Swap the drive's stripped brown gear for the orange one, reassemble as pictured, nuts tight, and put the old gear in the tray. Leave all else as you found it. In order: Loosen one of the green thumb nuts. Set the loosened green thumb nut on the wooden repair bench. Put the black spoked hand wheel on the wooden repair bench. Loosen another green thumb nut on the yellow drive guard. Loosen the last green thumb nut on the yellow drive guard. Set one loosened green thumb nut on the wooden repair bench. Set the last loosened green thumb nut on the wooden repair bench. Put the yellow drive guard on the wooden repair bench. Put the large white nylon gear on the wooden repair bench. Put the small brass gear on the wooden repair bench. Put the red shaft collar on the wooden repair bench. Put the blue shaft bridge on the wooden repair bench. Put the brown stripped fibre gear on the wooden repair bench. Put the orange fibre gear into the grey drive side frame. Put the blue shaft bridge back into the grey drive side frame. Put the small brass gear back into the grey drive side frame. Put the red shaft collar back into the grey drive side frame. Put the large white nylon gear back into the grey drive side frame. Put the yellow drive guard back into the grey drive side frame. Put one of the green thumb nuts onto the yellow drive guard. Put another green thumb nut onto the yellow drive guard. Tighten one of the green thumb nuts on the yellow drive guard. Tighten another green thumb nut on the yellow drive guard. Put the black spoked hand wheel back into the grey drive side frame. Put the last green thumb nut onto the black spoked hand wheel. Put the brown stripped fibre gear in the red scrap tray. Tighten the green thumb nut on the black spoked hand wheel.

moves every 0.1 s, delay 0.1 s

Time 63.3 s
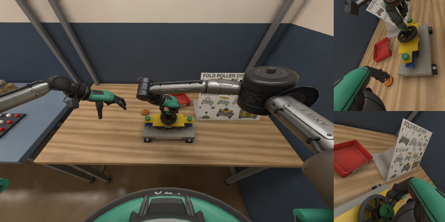C548 R504608346501600500586500550026t515526624i524567626m506567626r490540566l478539559e560543307 L435603342500600500418500443096t515512623i524395624m506394625r490460566l478461560e378545256 E500547

Ri500494500m500494500
Rt500499500i500499500m500497500
Rt500506498i499496498m500497498
Rt501514496i499494498m500495497r500500497l501501498
Rt501519494i498491497m499492496
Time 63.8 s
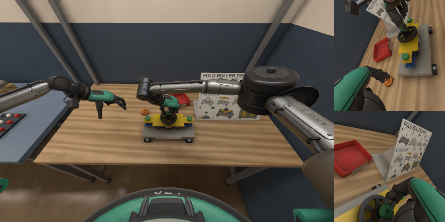C548 R504608346501600500586500550022t515527624i524564626m507564626r490540566l478539559e560543307 L435603342500600500418500443096t515512623i524395624m506394625r490460566l478461560e378545256 E500547

Rt501518495r500500497l501501497
R500500500500492500500i498491497r500500497l500500498
R500500500500470500500i499490497r500500497l500500498
R501499500500452501500r500500497l500500498e539484497
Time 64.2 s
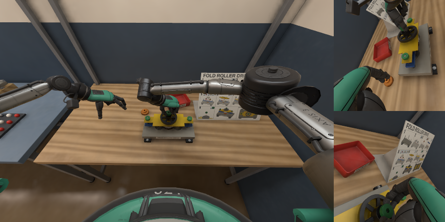C548 R504608346501600500581499558020t515529624i523564625m506563625r490540562l479540556e561543307 L435603342500600500418500443096t515512623i524395624m506394625r490460566l478461560e378545256 E500547

R501499500499444501500
R501500500499443500500r500500497l500501498e546483490
R500500500499442500500
R501500499499443501500e542487484
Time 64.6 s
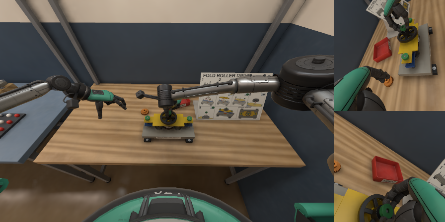C548 R504607347501600500515500599020t515528624i524563625m506563625r490540559l479540554e578536305 L435603342500600500418500443096t515512623i524395624m506394625r490460566l478461560e378545256 E500547

R501500499499444501500r500501498l500501498
R501501499499447501500e525487487
R501501499499456501500
R501501499499464501500r499501499e506488496
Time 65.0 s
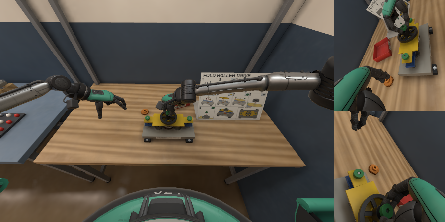C548 R504607346502600500441501580020t515529624i524564625m506563625r490541557l478542552e592531299 L435603342500600500418500443096t515512623i524395624m506394625r490460566l478461560e378545256 E500547

R501501499499467501500
R501501500499468501500
R501500500499468501500r500502499l500500499
R501500500499468500500e501533500
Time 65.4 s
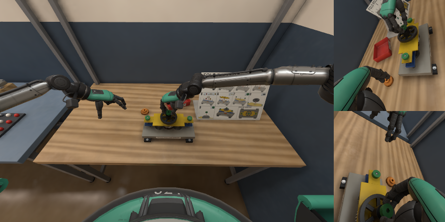C548 R504607346501600500410501544020t515529624i524564625m506563625r490542556l478542552e594528298 L435602342500600500418500443096t515512623i524395624m506394625r490460566l478461560e378545256 E500547

R500501499499465500500e495545501
R500501499499456500500
R501501499499448501500
R500501499499444501500
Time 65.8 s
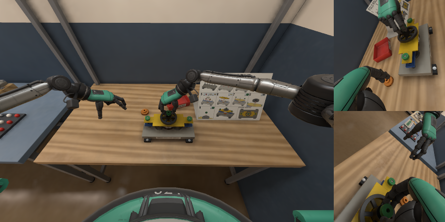C548 R504607347501600500401501488020t515529624i524564625m506564625r490543555l478542551e591543299 L435603342500600500418500443096t515512623i524395624m506394625r490460566l478461560e378545256 E500547

R500500499499443500500
R500500499499442499500
R500500499499442499500
R500500499500442499500
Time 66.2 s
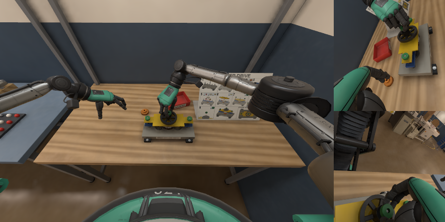C548 R504607346500600500441500419020t514529624i524563625m505563625r490543555l478542551e571548305 L435603342500600500418500443096t515512623i524395624m506394625r490460566l478461560e378545256 E500547

R500499499500448499500e441491501
R500499499500468499500
hold
R501499500
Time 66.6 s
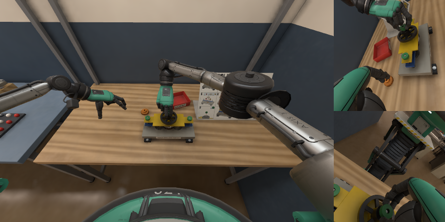C548 R504607346499600499496499400020t515528624i524562625m506562625r490543555l478542551e549546306 L435603342500600500418500443096t515512623i524395624m506394625r490460566l478461560e378545256 E500547

R501499500501499498500
hold
R500499500501500499500
Rt502513497i499494499m500496499
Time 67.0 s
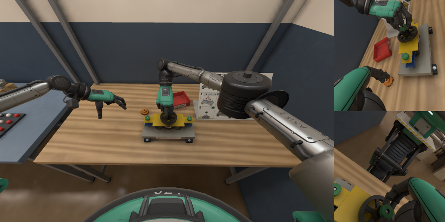C548 R504607346500600499497499400020t515528624i524562625m506562625r490543555l478542551e548545306 L435603342500600500418500443096t515512623i524395624m506394625r490460566l478461560e378545256 E500547

R501499500501501499500t500504499i500498499m500499499
R501499500501503499500t500499500i500501500m500501500
R501496500500505500500t500499500m500501500
R501493500500507500500t500498500i500502500m500502500
